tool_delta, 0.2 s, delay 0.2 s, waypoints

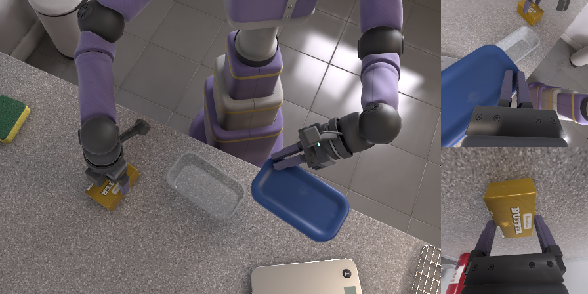R -195 792 225, -10 98 -15, 84 0 -54, 62. L 135 662 227, -78 61 -14, -18 0 98, 7. Camera 839, 4 93 35, 100 -4 0

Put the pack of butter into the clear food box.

R499500497500501501497 L500500500501500500493
